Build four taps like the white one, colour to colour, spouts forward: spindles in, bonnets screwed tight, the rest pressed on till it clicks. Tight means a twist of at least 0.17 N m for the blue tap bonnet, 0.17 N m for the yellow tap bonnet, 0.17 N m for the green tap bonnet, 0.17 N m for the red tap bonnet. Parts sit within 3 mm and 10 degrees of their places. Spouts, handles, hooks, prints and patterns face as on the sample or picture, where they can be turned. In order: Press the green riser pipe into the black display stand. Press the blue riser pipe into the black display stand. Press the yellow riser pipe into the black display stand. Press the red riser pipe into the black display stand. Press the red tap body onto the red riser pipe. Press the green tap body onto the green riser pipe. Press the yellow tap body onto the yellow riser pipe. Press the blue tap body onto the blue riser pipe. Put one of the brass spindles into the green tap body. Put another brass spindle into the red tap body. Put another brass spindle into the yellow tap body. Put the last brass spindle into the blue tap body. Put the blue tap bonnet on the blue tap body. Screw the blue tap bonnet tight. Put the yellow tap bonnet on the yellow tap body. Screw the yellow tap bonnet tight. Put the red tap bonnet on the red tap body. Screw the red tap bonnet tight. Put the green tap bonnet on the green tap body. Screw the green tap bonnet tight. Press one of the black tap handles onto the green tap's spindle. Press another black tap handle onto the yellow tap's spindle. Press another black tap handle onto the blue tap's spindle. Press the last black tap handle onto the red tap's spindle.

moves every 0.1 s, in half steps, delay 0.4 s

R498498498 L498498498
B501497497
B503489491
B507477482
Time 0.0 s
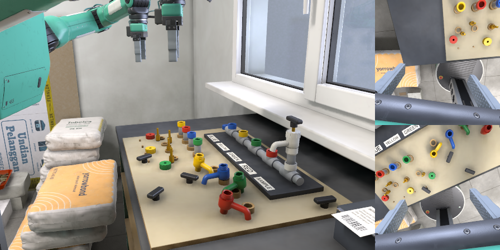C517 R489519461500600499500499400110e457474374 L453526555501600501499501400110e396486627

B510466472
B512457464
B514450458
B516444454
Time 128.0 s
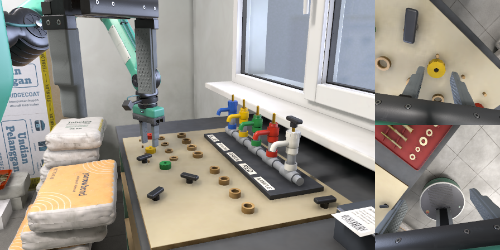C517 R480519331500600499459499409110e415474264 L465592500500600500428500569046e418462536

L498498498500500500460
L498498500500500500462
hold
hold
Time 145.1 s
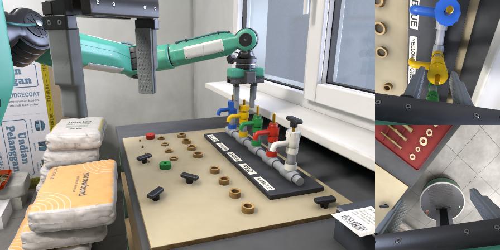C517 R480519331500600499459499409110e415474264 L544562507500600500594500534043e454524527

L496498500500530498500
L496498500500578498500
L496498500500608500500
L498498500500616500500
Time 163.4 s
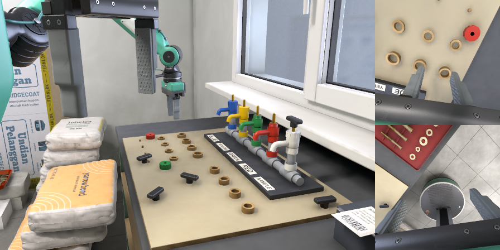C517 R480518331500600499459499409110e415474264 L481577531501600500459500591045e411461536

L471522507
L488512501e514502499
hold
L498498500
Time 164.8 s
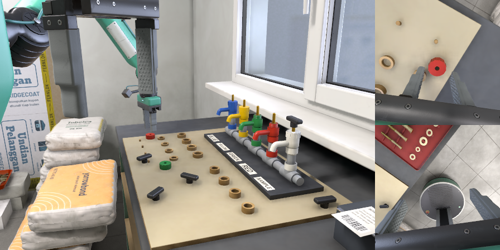C517 R480519331500600499459499409110e415474264 L461590538501600500448501585045e407458536

L498512498502500500500
L496528498
L496528500
L498518500
L498508500502500500500
L498502500502500500460
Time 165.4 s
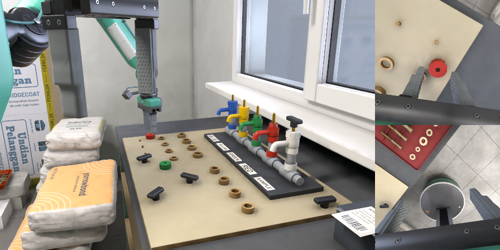C517 R480519331500600499459499409110e415474264 L461592538501600500448500586045e408459536

L498498498500500500460
L498498500500500500460
L498498500500500500490
L498498500500500500490
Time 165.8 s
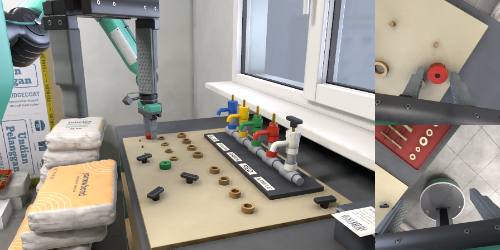C517 R480519331500600499459499409110e415474264 L461596538500600501448499585045e411461537

L498496500500500500490
L498492500
L498470498500494500500
L503444494500482500500
L516418483500462498500
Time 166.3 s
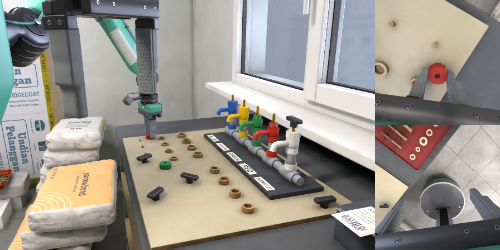C517 R480519331500600499459499409110e415474264 L461596538500600501448499585032e412462537

L533400467500444498500
L555406451498432500500e509454473
L574426437498426500500
L589448428500422498500
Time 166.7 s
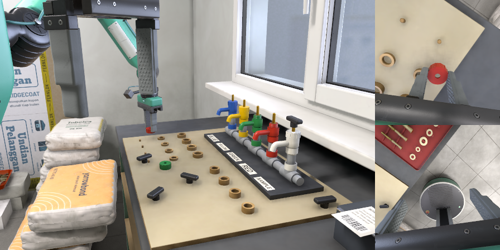C517 R480519331500600499459499409110e415474264 L462588537500600501440499580032e408458535

L594462425500418498500
L594470423498416498500e578498479
L594472423498414498500e583500476
L594472421498412498500e585502470
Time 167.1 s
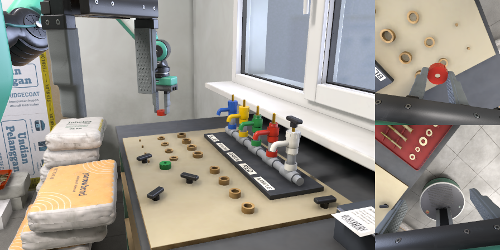C517 R480519331500600499459499409110e415474264 L476569526500600501408499538032e409447529

L594472421498412496500e586502464
L594474421500414496500e587500454
L594472421500414496500e588496442
L594470423498414498500e589492430
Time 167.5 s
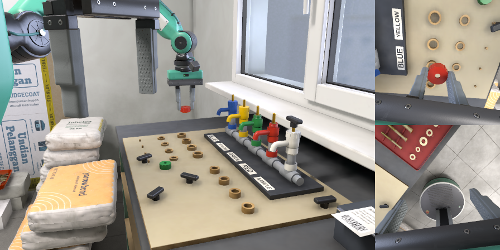C517 R480519331500600499459499409110e415474264 L497563509499600501403499474032e426446524

L596470423498416498500
L596472421498420496500e578512437
L594472421498424496500e569528452
L592474424498430496500e568540460
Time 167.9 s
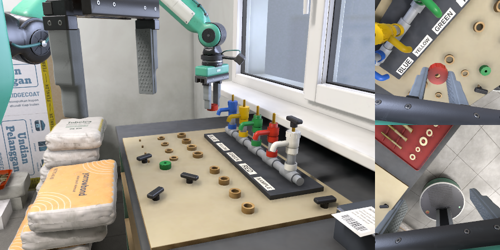C517 R480519331500600499459499409110e415474264 L518558491499600501440501420032e445445514

L587478428500436498500e567544456
L572484439500452498500e558542459
L557492453500470498500e546534462
L535498473498484498500
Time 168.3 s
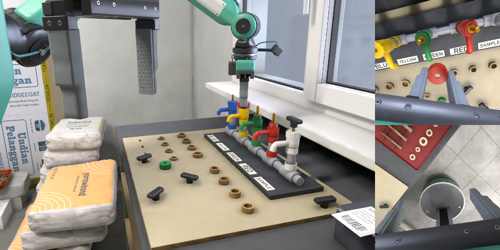C517 R480519331500600499459499409110e415474264 L539552474499600501495501400032e462446500

L515504487
L502502496500500498500
hold
hold
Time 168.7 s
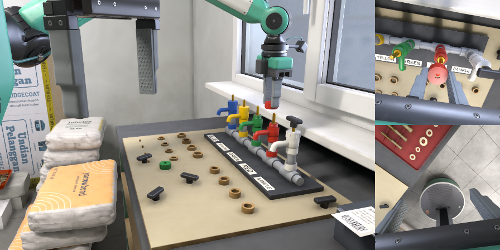C517 R480519331500600499459499409110e415474264 L554551462499600501527501404032e474454491

hold
hold
L498496500
L498494500500500498500
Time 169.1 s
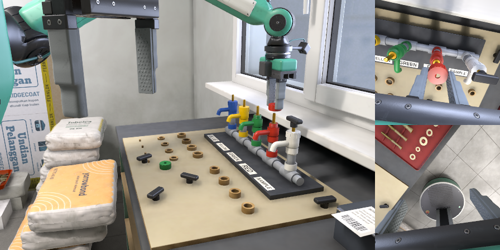C517 R480518331500600499459499409110e415474264 L556551461500600501528501404032e476456490

L500492502
L499498506498500498500
L500512504
L498524500
L498526498
L498524498
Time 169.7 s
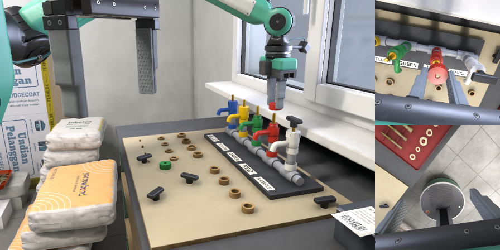C517 R480519331500600499459499409110e415474264 L556551462500600501528500404032e476456490

L496524500
L496524502
L496534502
L496538502500520502500
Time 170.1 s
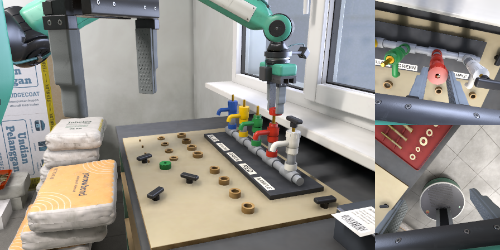C517 R480519331500600499459499409110e415474264 L556556462501600500528499404032e477458490

L496532500502562502500e510526505
L496532502502592502500e507532515
L496534502500602502500e506538521
L498534504500604502500e506538521
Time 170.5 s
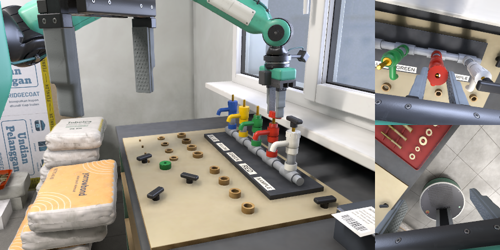C517 R479518331500600499459500409110e415474264 L556558462502600500528499404033e478460490

L498534504500606502500e506536517
L498534502500606504500
L500534502500606502500
L500532500500606502500
